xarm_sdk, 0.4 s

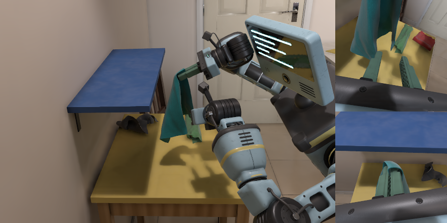R 594 -25 342, 90 0 -43, 11 -97 22, 2. L 537 47 224, 29 -83 -48, -95 -33 -1, 35. Base. Camera 563 1013 715, 7 -90 -44, -100 -6 -5
right.set_servo_cartesian([594.0, -24.8, 342.0, 152.8, -60.8, 30.7])
right.set_gripper_position(15)
left.set_servo_cartesian([537.0, 47.3, 224.1, -178.4, -61.2, -72.3])
left.set_gripper_position(269)
base.move(0.0, 0.0, 0.0)

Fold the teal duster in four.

right.set_servo_cartesian([594.1, -24.7, 341.5, 152.6, -60.7, 30.9])
right.set_gripper_position(23)
left.set_servo_cartesian([538.5, 42.0, 226.6, -178.7, -61.9, -72.5])
base.move(0.0, 0.2, 0.0)
